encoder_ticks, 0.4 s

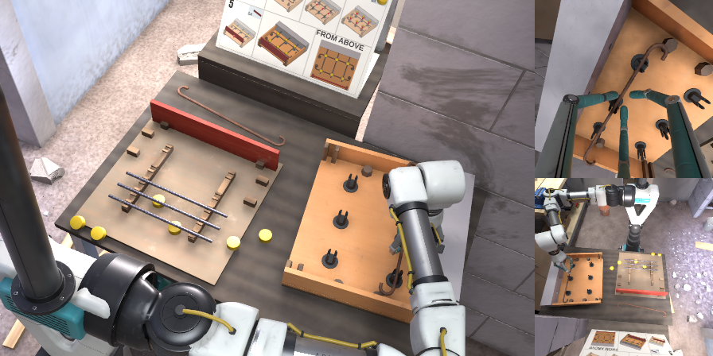R joints 98 86 -91 113 88 -85 -67, 505 -515 89, 12 1 -99, -7 100 0, 25, tips 0 -19 199, 16 9 200, -16 9 200. Torso joints 279. Base. Camera -237 -400 1243, 55 16 -82, 37 -93 6
3163,3030,1016,3334,3047,1081,1280,25,0,-19,199,16,9,200,-16,9,200,279,0,0,2048

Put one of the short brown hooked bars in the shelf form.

3185,2897,984,3178,3055,1093,1258,25,0,-19,199,16,9,200,-17,10,200,280,0,0,2048
